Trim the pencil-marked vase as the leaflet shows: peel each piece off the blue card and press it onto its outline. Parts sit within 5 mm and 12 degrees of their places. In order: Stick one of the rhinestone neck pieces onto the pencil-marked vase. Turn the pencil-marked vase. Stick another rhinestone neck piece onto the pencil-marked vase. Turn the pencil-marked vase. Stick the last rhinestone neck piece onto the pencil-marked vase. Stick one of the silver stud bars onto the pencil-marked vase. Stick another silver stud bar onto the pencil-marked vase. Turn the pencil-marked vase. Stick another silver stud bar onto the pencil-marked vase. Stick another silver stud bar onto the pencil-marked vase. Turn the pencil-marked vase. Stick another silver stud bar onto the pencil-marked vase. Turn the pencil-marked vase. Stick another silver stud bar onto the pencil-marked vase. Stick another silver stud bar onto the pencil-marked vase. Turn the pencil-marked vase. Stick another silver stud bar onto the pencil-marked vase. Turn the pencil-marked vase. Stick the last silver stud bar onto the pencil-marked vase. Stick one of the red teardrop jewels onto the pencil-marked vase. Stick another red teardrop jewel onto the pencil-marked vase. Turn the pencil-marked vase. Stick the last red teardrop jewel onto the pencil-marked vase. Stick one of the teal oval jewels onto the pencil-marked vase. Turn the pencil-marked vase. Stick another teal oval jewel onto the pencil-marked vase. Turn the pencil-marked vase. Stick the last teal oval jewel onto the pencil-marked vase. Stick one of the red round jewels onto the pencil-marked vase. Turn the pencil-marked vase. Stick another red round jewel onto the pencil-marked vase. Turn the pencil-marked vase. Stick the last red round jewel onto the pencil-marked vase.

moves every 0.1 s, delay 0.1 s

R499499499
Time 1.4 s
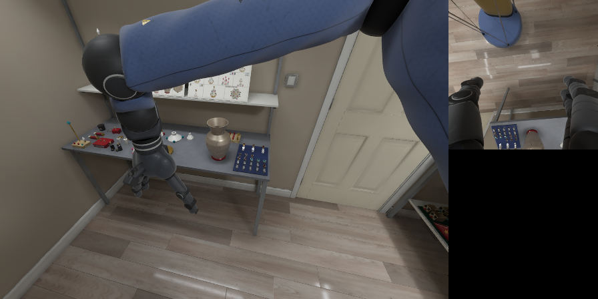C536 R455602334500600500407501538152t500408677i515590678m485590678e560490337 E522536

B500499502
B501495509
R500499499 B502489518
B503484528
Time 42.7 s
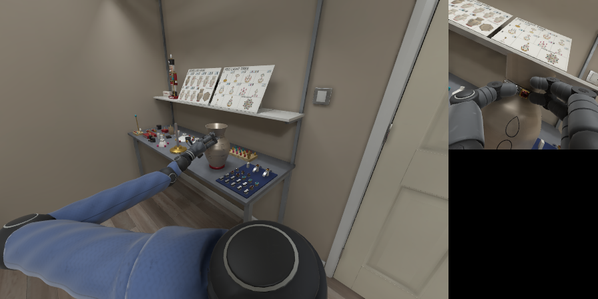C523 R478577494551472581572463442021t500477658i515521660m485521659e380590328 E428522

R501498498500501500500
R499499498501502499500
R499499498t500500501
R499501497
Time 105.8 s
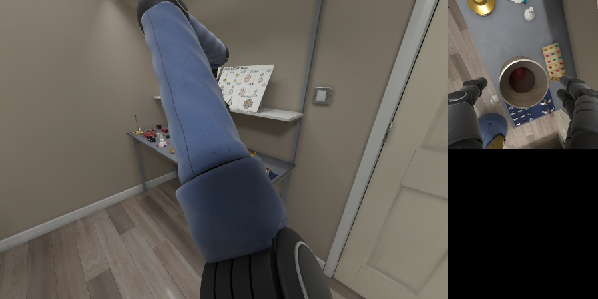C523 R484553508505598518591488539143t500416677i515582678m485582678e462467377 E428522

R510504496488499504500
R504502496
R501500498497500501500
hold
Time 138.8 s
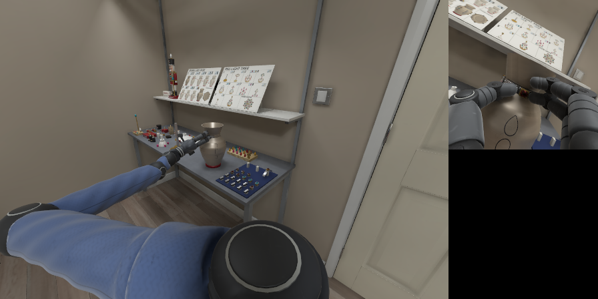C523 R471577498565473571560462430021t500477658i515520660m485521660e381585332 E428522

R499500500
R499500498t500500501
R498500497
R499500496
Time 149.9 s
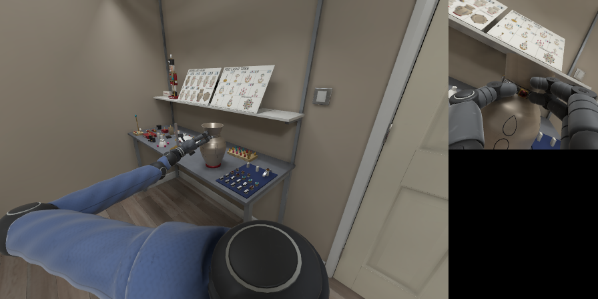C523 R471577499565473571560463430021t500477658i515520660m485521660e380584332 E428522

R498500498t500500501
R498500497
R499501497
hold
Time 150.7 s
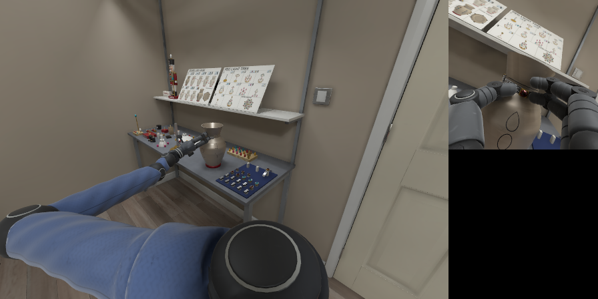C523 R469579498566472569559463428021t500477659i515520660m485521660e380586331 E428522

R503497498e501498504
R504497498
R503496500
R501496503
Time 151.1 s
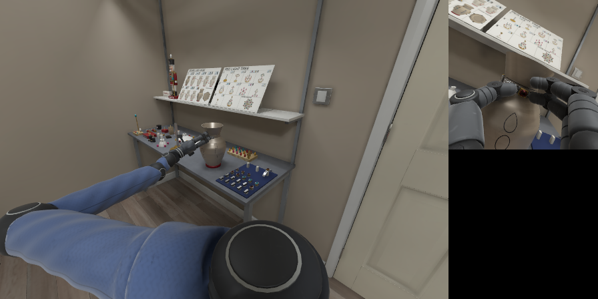C523 R470578498566472569559463428021t500477659i515520660m485521660e380584331 E428522

R500496504500502499500
R500497502501503499500
R502498499500499500500
R504497497499495501500
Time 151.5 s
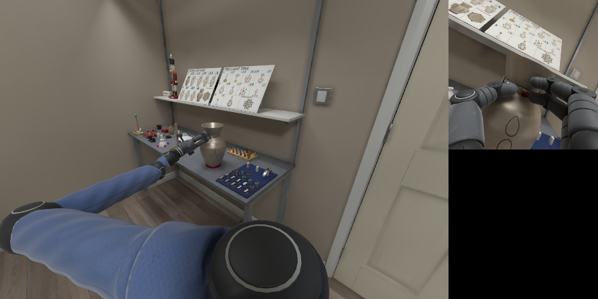C523 R470578499568471568557463427020t500478659i515520660m485521660e381585333 E428522

R502497498500498500500
R500498501501504499500
R500499501500501500500t500500499
R503498498499496501500
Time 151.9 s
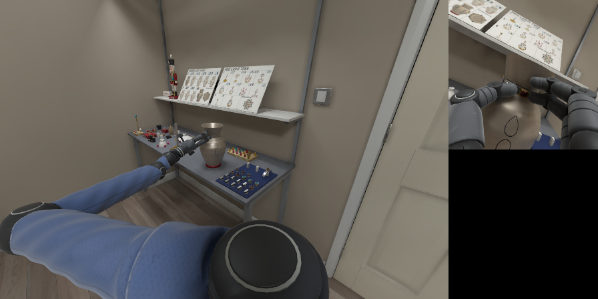C523 R470577499567471568558463427020t500478658i515520660m485521660e381585333 E428522

R502497496499497501500
R501497498500501500500
R499499500501502500500t500500501
R499500498
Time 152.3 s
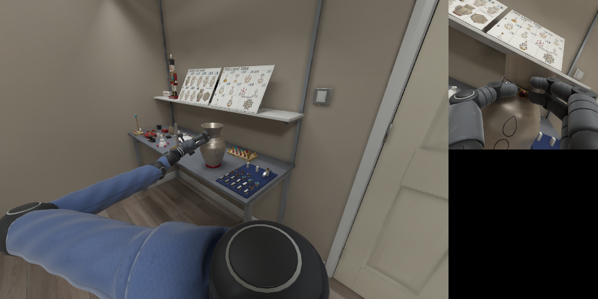C523 R470577499566473570560462429021t500478658i515520660m485521660e380584332 E428522

R498500497
R498500496
R499500497
hold
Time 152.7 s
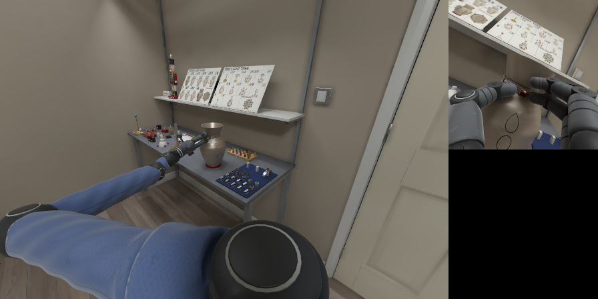C523 R469578498566472570559463429021t500477659i515520660m485521660e380585331 E428522

hold
R503498499
R504497499
R503496501
R502496502
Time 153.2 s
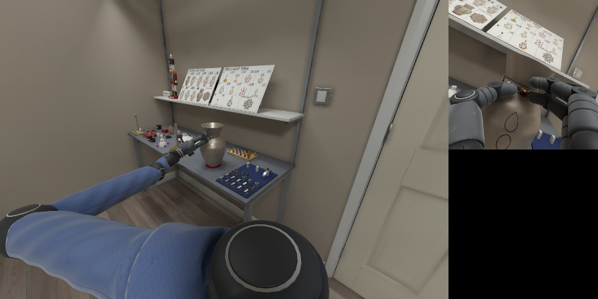C523 R470578498566472570559463429021t500477659i515520660m485521660e380585331 E428522

R501496503501502499500e504502510
R500497502501503499500e504503509
R502497500500499500500
R503497497499495501500
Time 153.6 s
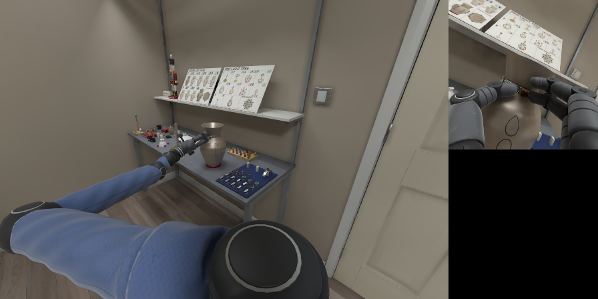C523 R470578499568471568557463427020t500478658i515520660m485521660e381585333 E428522

R502497498500499501500
R500498501501504499500
R500499501500501500500
R503499498499496501500
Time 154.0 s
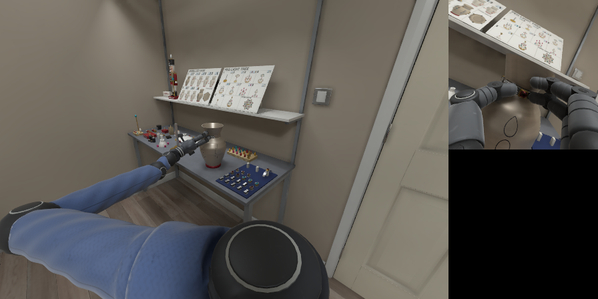C522 R470577499567472568558463428020t500478658i515520660m485521660e381585333 E428522

R502497496500497501500
R501498498501501500500t500499500
R499499499
R499499498500501499500
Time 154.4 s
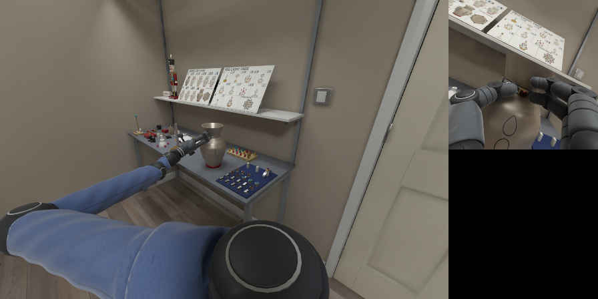C523 R470578499566472570560463429020t500478658i515520660m485521660e381585332 E428522

R499500497
R499501497
R499500497
hold
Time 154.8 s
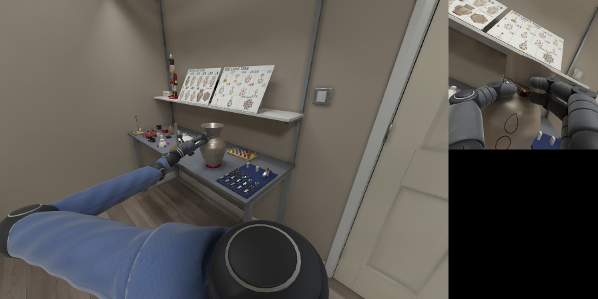C523 R470579498566472570559463429021t500477658i515520660m485521660e381586331 E428522

hold
hold
R502498499500501501500
R503497499
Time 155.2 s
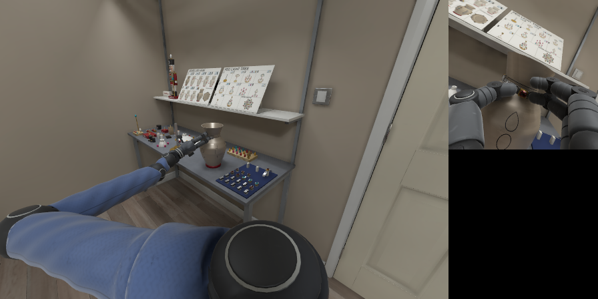C523 R470579498566472570559463429021t500477658i515520660m485521660e381586331 E428522

R503496501t500501500
R502496502
R501496503501502500500
R501497502501503500500
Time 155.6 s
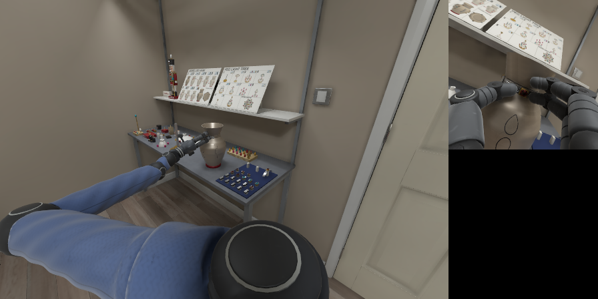C523 R470578499567472569559463428020t500478658i515520660m485521660e381585332 E428522

R502497500500499500500e501498504
R503497497499495501500t500499501
R502497498500498500500
R499498501501503499500
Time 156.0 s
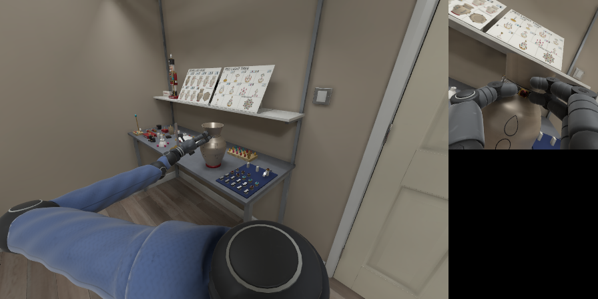C523 R471577499566473570560463429020t500478658i515520660m485521660e381583333 E428522

R501499501500501500500
R503499498499497501500t500499501
hold
R500498498501501500500
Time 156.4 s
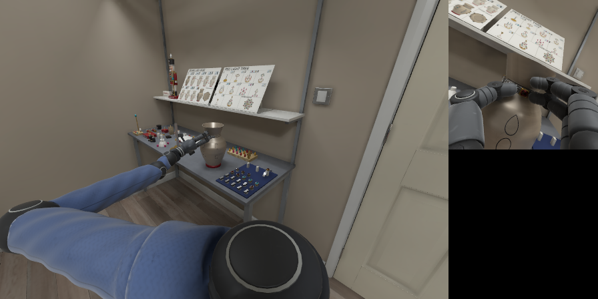C523 R471578499566473570560463429021t500477659i515520660m485521660e381583333 E428522

R499499499
R499499498
R499500497
R499501496
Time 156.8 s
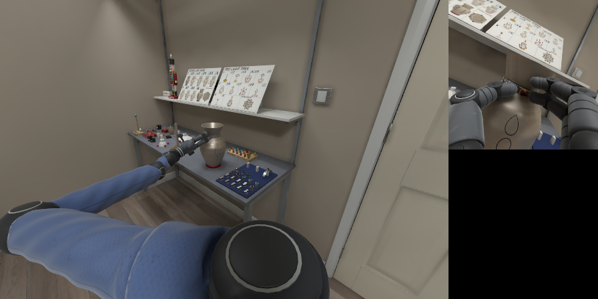C523 R470578499567472569559464428021t500477659i515520660m485521660e381584332 E428522

R499501497
hold
Rt500500499
hold
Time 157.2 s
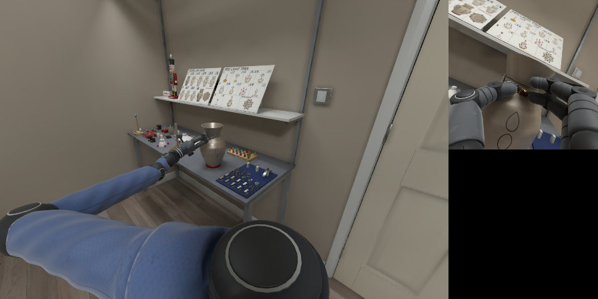C523 R470579498567472569559464428021t500477659i515520660m485521660e380585332 E428522

hold
R502497498
R503496498500500499500
R503496500
R502496502
R500496503500502500500
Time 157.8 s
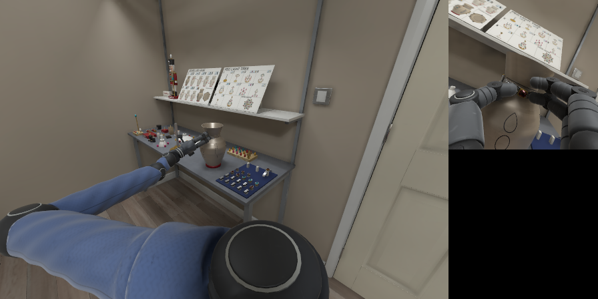C523 R470578498567472569559463428021t500477658i515520660m485521660e381585332 E428522

R500497503501503500500
R502497500500499500500t500500501
R504497497499495501500
R502496498500498500500
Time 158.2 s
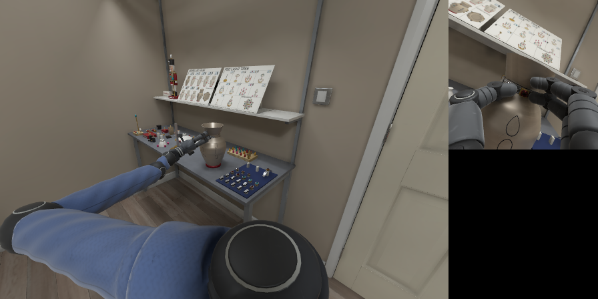C523 R471578499568472568558463427021t500478658i515520660m485521660e381585333 E428522

R499497501501503499500e503503507
R500499501500501500500
R502498498499497502500
R502498497500497501500
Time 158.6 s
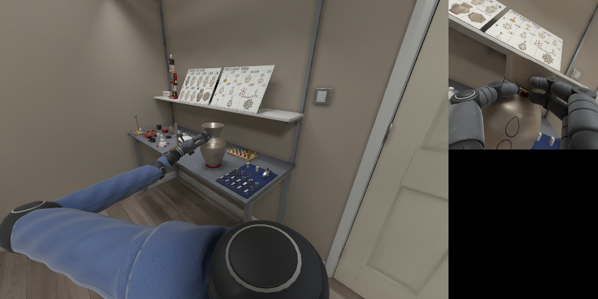C523 R470577500567472568558463427020t500478658i515520660m485521660e381584333 E428522

R501498498501501500500
R500500499t500499500
R499500498
R499500497
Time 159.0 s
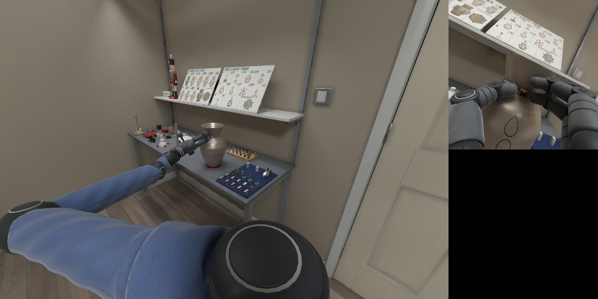C523 R470578499567472569559463428020t500478658i515520660m485521660e381584333 E428522

R498500496
R499500497
hold
hold
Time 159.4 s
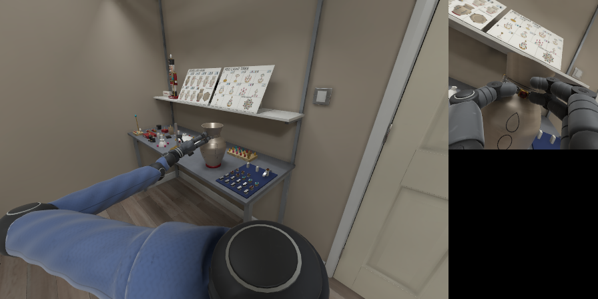C523 R469579498567472569559463428021t500477659i515520660m485521660e380584331 E428522

hold
R502498499500500499500
R503498499
R503497500
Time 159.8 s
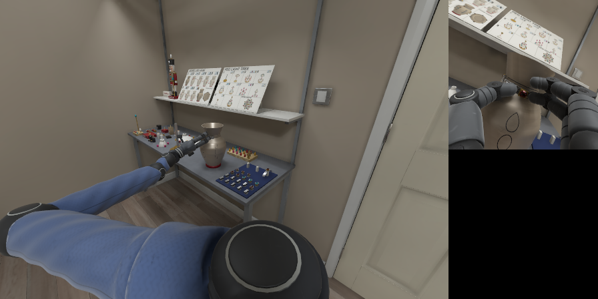C523 R470579498566472569559463428021t500477659i515520660m485521660e380585332 E428522

R502495502t500501500
R501496503500502500500
R501497502501502500500
R502497499500499500500
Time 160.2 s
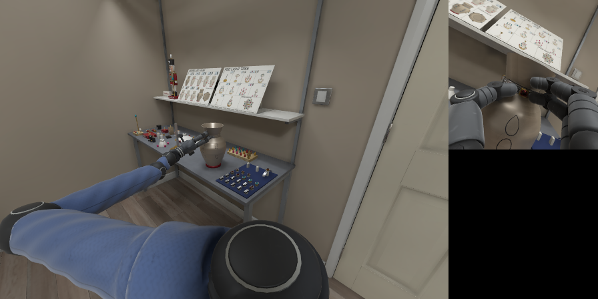C523 R470578499568472568558463427020t500478658i515520660m485521660e381585333 E428522

R504497497499495501500t500499500
R502497498500499500500
R500497501501503499500
R500499501500501500500
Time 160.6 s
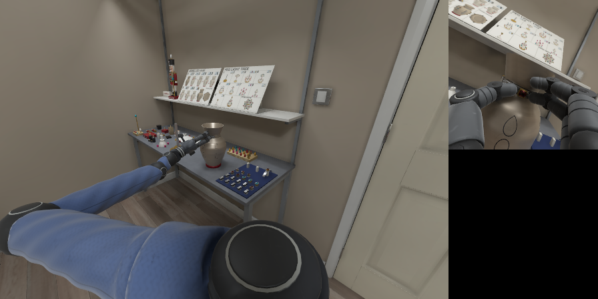C522 R471578499566472569559463428020t500478658i515520660m485521660e381585332 E428522

R502498498499496501500t500499501e499494500
R502497497500497501500t500500501
R501497498501501500500
R499499499
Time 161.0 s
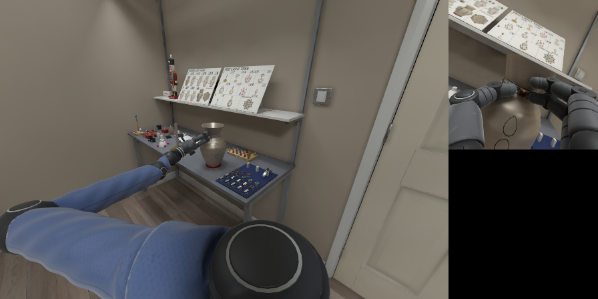C523 R471577499565473571561463430021t500477658i515520660m485521660e380583332 E428522

R498500498
R499500496
R499501496
hold
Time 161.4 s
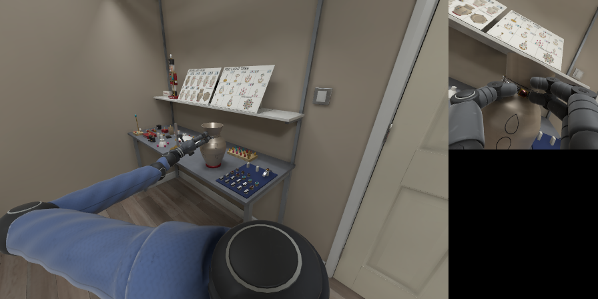C523 R470578498566472570560463429021t500478659i515520660m485521660e380584332 E428522

hold
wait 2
R502497500
R503496501
R503496502500501500500
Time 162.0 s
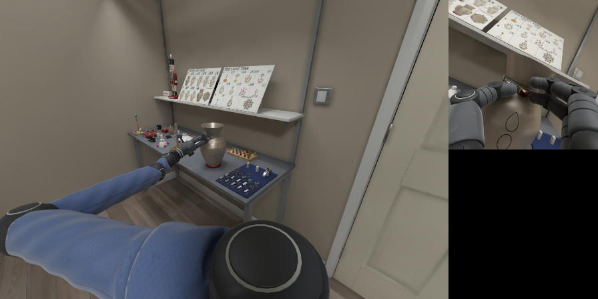C523 R470578498566472570559463429021t500478659i515520660m485521660e380584332 E428522

R502497502501502500500
R501498502501503499500
R502497500500499500500
R503497497499495501500t500499500
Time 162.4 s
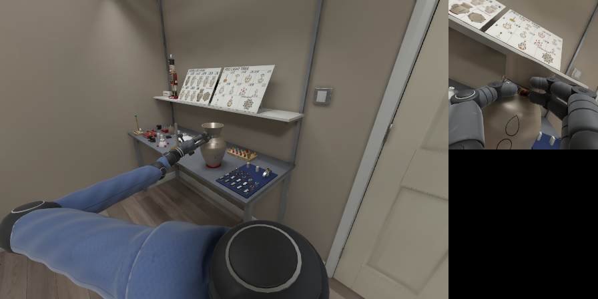C523 R471578499568471568557463427020t500478658i515520660m485521660e381585333 E428522

R502496498500498501500
R500498500501504499500
R500499501500502500500
R502499498499496501500
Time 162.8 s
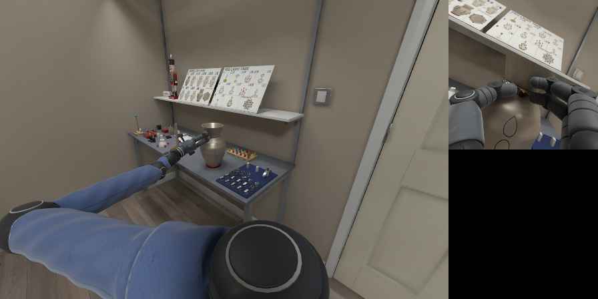C522 R471577499567472569558463428020t500478658i515520660m485521660e381585333 E428522

R502496497499497501500
R501497498500501500500
R499499499
R499500498
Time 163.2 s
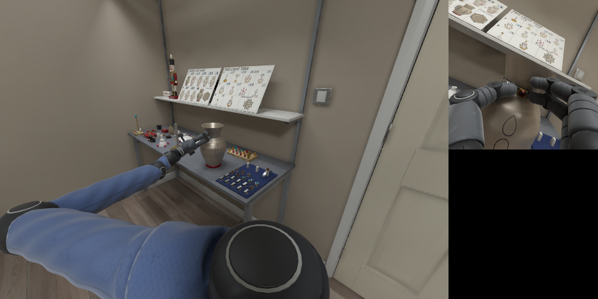C523 R471577499566473570560463429021t500477658i515520660m485521660e381584332 E428522

R498500497
R498501496
hold
hold
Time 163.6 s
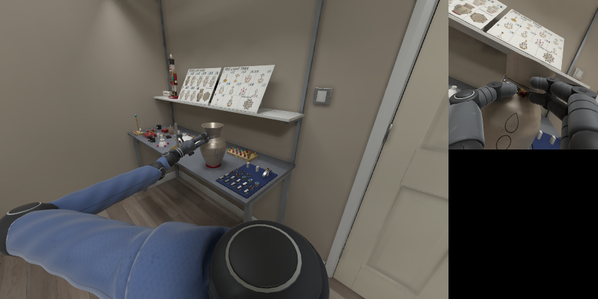C523 R470578498566473570559463429021t500477658i515520660m485521660e380585331 E428522

hold
R502497500501501500500
R503496500
R504496501
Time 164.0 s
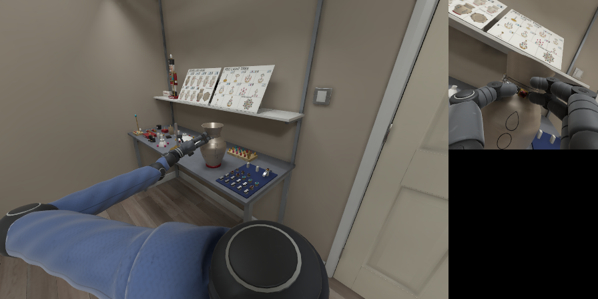C523 R470579498567472569559463428021t500477658i515520660m485521660e381585332 E428522

R503495502e503501507
R502496502501502499500e504503509
R501497502501503499500
R502498500500499500500t500500501
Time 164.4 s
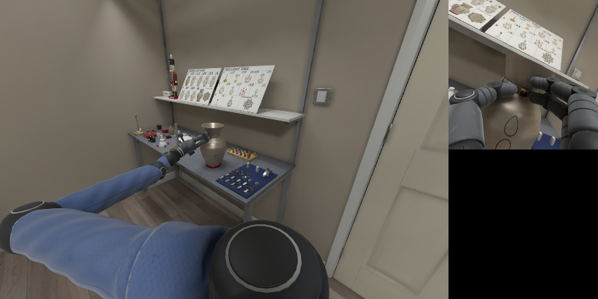C523 R471578499567472569559463428021t500477658i515520660m485521660e381585333 E428522

R504497497499495501500
R502497498500498500500
R499498501501503499500
R500499501500501500500
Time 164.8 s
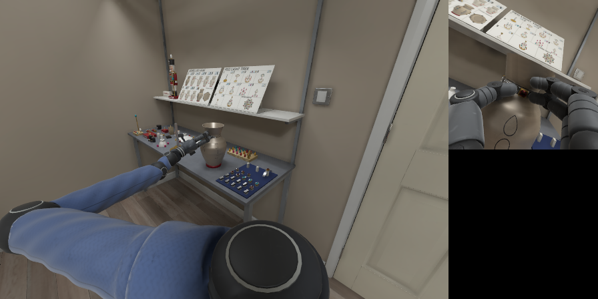C523 R471578499566472570560463429021t500477659i515520660m485521660e381584333 E428522

R502498498499497501500
hold
R501498498501501500500
R499499499
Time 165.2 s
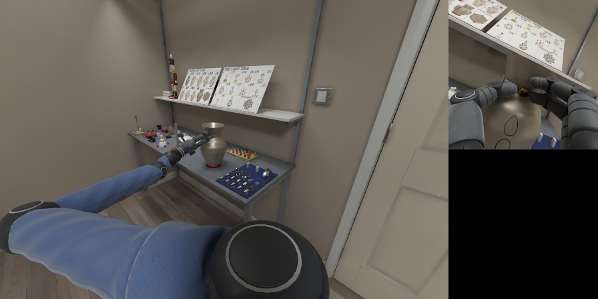C523 R471577499566472570560463429020t500478659i515520660m485521660e381584333 E428522

R499500498
R499500496
R499501496
hold
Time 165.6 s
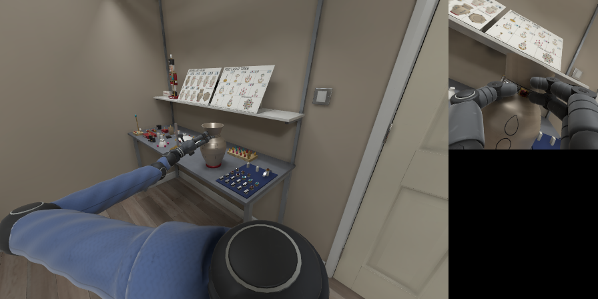C523 R471578499567472569559463428021t500478659i515520660m485521660e381585332 E428522

hold
hold
hold
R502497499499500500500
R502496500
